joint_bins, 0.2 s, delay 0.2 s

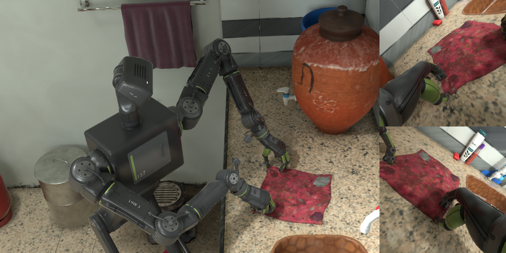R joints 61 -18 -93 80 -150 66 -111, 327 293 876, -7 12 -99, 77 63 2, 31, tips 15 24 124, 23 70 125, 6 70 125, -10 40 64, -22 39 58. L joints 60 122 -112 128 9 -19 95, 213 494 876, 6 -11 -99, -89 -45 0, 39, tips 15 -20 124, 24 -73 125, 6 -73 125, -10 -40 66, -21 -39 60. Torso joints 457. Camera 1301 -689 2413, -63 46 -63, 65 76 -10

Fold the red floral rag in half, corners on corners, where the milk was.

128 128 128 128 128 128 128 2 128 132 127 128 126 128 128 125 127 128 128 127 128 128 127 128 128 128 128 128 128 128 63 128 125 128 128 131 128 128 130 128 128 128 128 128 128 128 128
